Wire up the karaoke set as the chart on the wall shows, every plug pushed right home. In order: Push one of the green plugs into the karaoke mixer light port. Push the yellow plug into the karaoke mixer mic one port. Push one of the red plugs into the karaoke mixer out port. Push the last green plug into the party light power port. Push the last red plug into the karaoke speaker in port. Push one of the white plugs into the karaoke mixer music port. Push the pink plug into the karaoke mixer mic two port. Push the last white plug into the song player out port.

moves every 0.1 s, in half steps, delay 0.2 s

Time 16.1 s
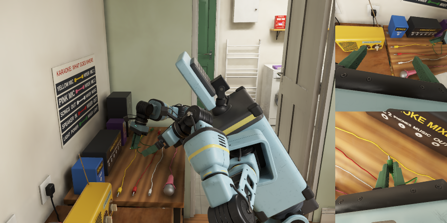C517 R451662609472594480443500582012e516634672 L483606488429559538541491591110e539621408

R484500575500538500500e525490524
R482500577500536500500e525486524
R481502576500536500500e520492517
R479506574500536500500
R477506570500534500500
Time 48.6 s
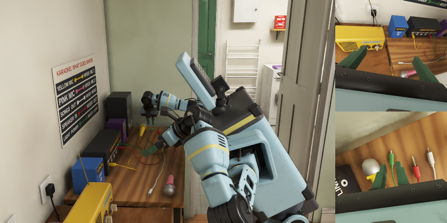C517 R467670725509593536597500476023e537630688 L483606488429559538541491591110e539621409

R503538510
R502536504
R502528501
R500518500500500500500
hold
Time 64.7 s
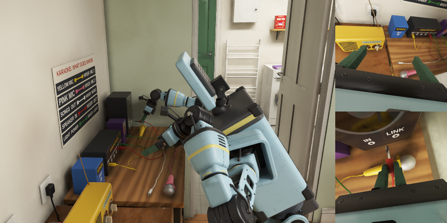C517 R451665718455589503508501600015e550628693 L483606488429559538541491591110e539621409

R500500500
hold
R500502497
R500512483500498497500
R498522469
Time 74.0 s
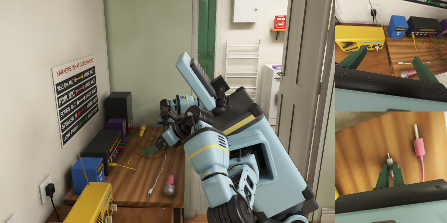C517 R494682717504594535599499490011e569624697 L483606488429559538541491591110e538621409

R492448474500486500500
R488444453500472500500
R481450436500466500500
R475462426500464500500
R470474420500462500500
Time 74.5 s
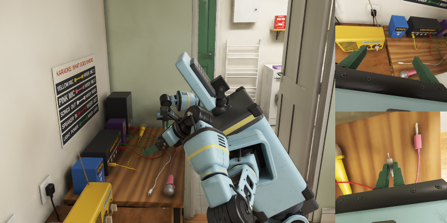C517 R492671709498594535600500504011e569622697 L483606488429559538541491591110e538621409

R468480419500462500500e471506498
R467484418500462500500e465504496
R466488419500462500500
R466492419500462500500
R466492419500464500500
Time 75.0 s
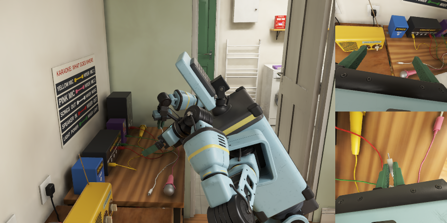C517 R483664687486594532592500539011e563624696 L483606488429559538541491591110e539621409

R463494420500464500500
R460496420500462500500
R460498420500462500500
R459498422500462500500
R458500423499462502500e447506478
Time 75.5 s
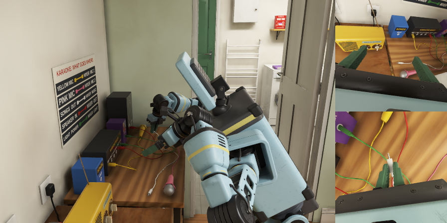C517 R472662665476594526572499569011e550628693 L483606488429559538541491591110e539621409

R456500422499462502500
R455502424500462500500
R452504424500464500500
R451504426499464502500
R448504429499462502500
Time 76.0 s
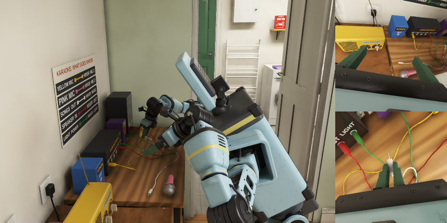C517 R460663644469594515543500590011e534631686 L483606488429559538541491591110e538621409

R448506433502462501500
R446506439502466501500e455498464
R452506451499476502500e462498467
R461504466499484502500
R479504482
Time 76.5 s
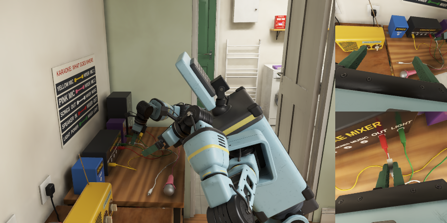C517 R445664625465594504510499599011e519633676 L483606488429559538541491591110e538621409

hold
R500500500500500500500
hold
R500500497
R496504482
R492510467
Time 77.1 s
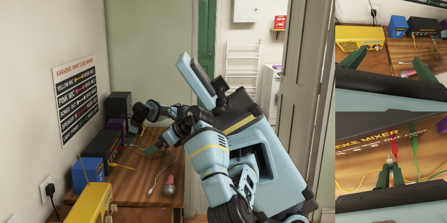C517 R442665622465594502505500600011e515633672 L483606488429559538541491591110e539621409

R490522463500502500500
R488530469
R483526482
R480516493499500502500
R483508500
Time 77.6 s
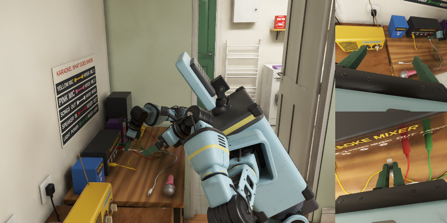C517 R439669615465594502506500600011e511636667 L483606488429559538541491591110e539621409

R487502500
R490500500
R490500500
R490500500
R489500502
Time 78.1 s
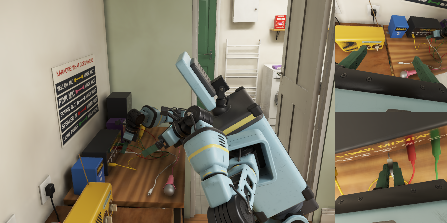C517 R435672614464593502506500600011e510637664 L483606488429559538541491591110e539621409

R489498502
R486500502
hold
hold
R497502500
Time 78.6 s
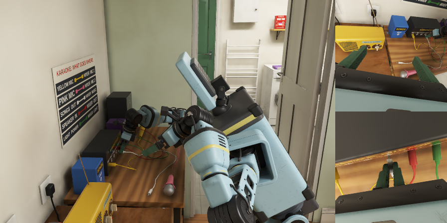C517 R432671614464593502506500600011e508636663 L483606488429559538541491591110e539621409

hold
R496502502
R489500502
R479500502
R473500502
R473500502
R473502502
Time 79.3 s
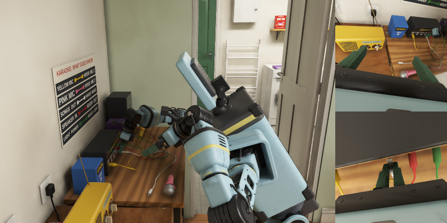C517 R431671614465594502506500600011e507636662 L483605488429559538541491591110e539621409

hold
hold
R486502502
R494502501
R500502500
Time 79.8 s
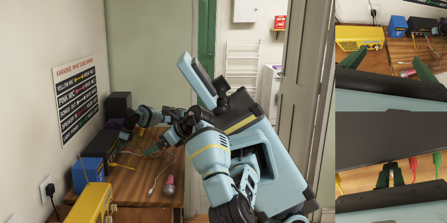C517 R431671614467594502506500600011e506636660 L484605488429559538541491591110e539621409

R503500500
hold
hold
R498500499
R497500500500500500517
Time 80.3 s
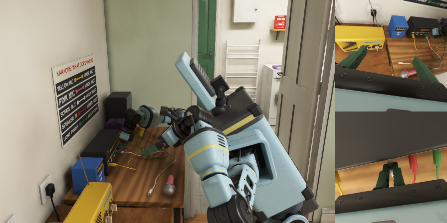C517 R431671614464593502506500600011e507637662 L483606488429559538541491591110e539621409

R497500500
hold
hold
R502496501500500500504
R514476508e508482516
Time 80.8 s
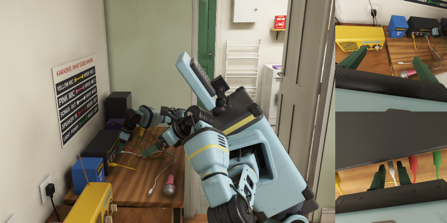C517 R430671614464593502506500600028e507637662 L483606488429559538541491591110e539621409

R531456518500502500500
R550454540500512500500
R564468561500524500500
R567480570500532500500
R566488572500536497500
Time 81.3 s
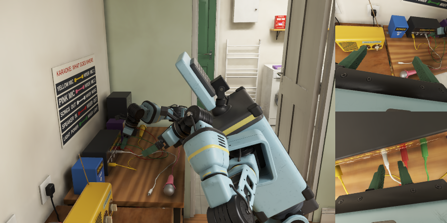C517 R437664619464593503510500599032e511633667 L483606488429559538541491591110e539621409

R566492575500538497500
R565496576500540497500
R564496575500540497500
R562498577500538500500e564488541
R561500578500538500500e569482542
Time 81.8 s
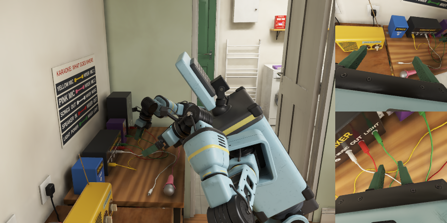C517 R455660639468593515543500590032e526632681 L483606488429559538541491591110e539621409

R561500578500538497500 Le500500500
R561500578500538497500
R560500577500538500500
R560504577500538500500
R558504579501538498500
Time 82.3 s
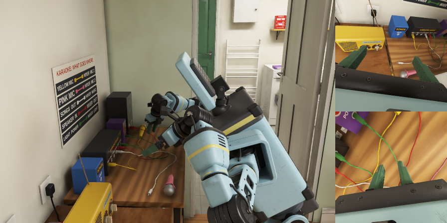C517 R473660660476594525573500569032e545627692 L483605488429559538541491591110e539621409

R558504579500538497500
R558506579498538499500
R557506580500538500500
R557506580500538500500
R557508580500536500500
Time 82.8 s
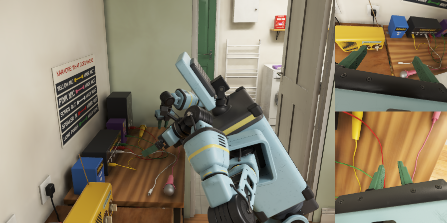C517 R489661681487594532592500538032e565622696 L483606488429559538541491591110e539621409

R556510582500536500500
R552512581500538500500
R546514575500534500500
R536516562500522500500
R527516548500512500500
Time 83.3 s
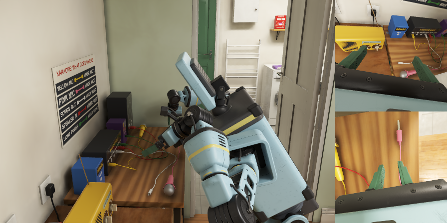C517 R505663704499594535600500503032e582616696 L483606488429559538541491591110e539621409

R512508527e508502499
R504502508
hold
R500500500
R500504503
